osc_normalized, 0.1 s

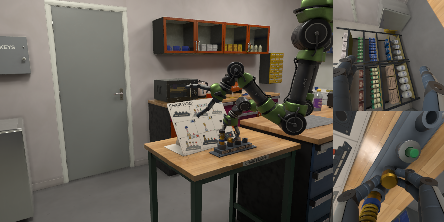R 483 20 77, -1 0 -100, -98 -22 1, 29, tips 0 -23 145, 12 22 146, -12 23 146. L 527 412 367, 87 36 -34, -31 -14 -94, 126, tips 0 75 145, 12 -74 147, -12 -74 147. Base. Camera -13 1423 537, 56 -81 -19, -82 -57 -2

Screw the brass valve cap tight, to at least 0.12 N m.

[0.000, 0.000, 0.000, -0.005, -0.002, -0.324, 0.53, 0.000, 0.000, 0.000, 0.000, -0.011, 0.002, 0.000, 0.000, 0.000, 0.000, 0.000, 0.000, 0.000, 0.000, 0.000, -1.00, 0.000, 0.000, 0.000, 0.000, 0.000, 0.000, 0.000, 0.000, 0.000, 0.000, 0.000, 0.000]
